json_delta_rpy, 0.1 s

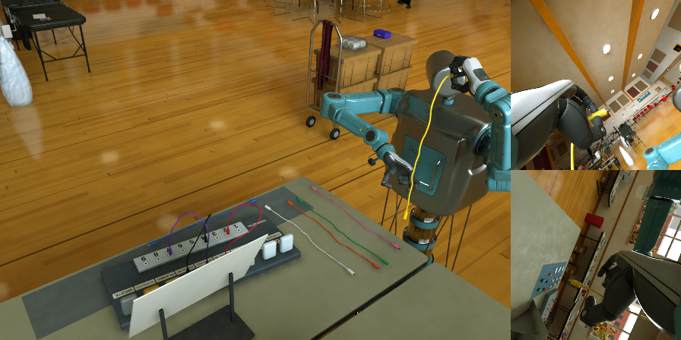R 434 161 399, 69 58 -43, -64 77 0, 29, tips 16 17 107, 16 77 108, 6 43 75. L 371 201 801, -15 -89 -44, 8 43 -90, 1, tips 17 -35 106, 19 -56 108, 6 -46 62. Base. Camera 1486 947 1244, -45 -72 -53, -85 53 0

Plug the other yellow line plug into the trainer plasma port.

{"right": {"position": {"x": 0.8, "y": 6.7, "z": -8.5}}, "left": {"grip": 0.00}}
